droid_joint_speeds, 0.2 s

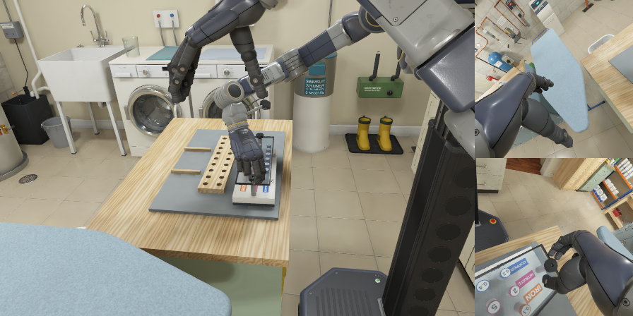R joints 15 56 -81 68 91 -74 -76, 416 44 111, 0 -1 -100, -52 85 -1, 37, tips 15 21 124, 24 73 125, 7 73 125, -10 40 66, -21 39 59. L joints 81 90 -48 106 87 -96 23, 420 362 471, 0 0 -100, -100 0 0, 96, tips 15 12 123, 21 -106 124, 4 -106 125, -13 -107 122, -28 -104 102. Torso joints 684. Base. Camera 321 817 627, 15 -85 -50, -99 -15 -5

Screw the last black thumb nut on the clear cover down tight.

[-0.87, 0.37, 0.09, -1.08, 0.42, -1.01, -1.94, 0.61, 0.000, 0.000, 0.000, 0.000, 0.000, 0.000, 0.000, 0.000, 0.000, 0.000, 0.000, 0.000, 0.000, 0.000, 0.000, 0.00, 0.00, 0.00, 0.01, 0.00, 0.00, 0.00, 0.00, 0.000, 0.000, 0.000, 0.000, 0.000, 0.000, 0.000, 0.000, 0.000, 0.000, 0.000, 0.000, 0.000, 0.000, 0.000, 0.001, 0.000, 0.000, 0.00]
